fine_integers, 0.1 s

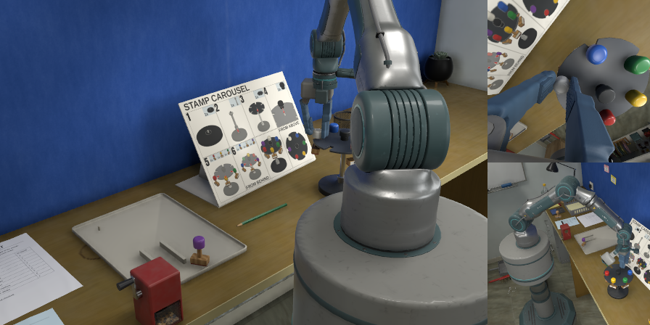R 563 -355 171, -1 0 -100, -79 -61 1, 24. Base. Camera -465 636 755, 74 -52 -43, -58 -81 -1
56273,-35511,17119,28143,-13880,-75,2364,0,0,0

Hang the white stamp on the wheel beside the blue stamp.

55664,-36073,16909,28148,-13883,-105,0,20,17,1
